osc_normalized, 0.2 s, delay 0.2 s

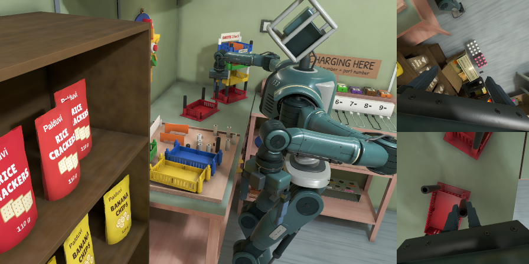R 441 -647 967, 3 -16 -99, -98 -19 0, 19. L 121 558 1044, 1 0 -100, -79 61 -1, 110. Base. Camera 156 1295 1580, 17 -89 -42, -97 -22 7

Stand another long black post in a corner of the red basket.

[-0.001, -0.006, -0.011, 0.000, 0.000, 0.000, 0.87, 0.000, 0.000, 0.000, 0.000, 0.000, 0.000, -1.00, 0.000, 0.000, 0.000]
